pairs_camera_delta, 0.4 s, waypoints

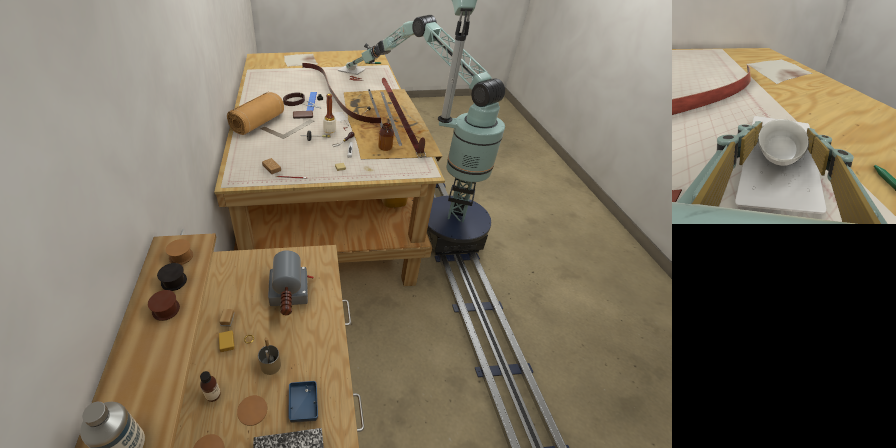R 130 -1297 3284, -69 8 72, 58 -54 61, 86. Base. Camera 2184, 0 -75 -66

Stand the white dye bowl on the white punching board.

position x=+0 y=+2 z=+1 rotation rx=-0.1 ry=+0.2 rz=-0.2 grip=+29 | base forward=+0 left=+0 turn_left=+0.0
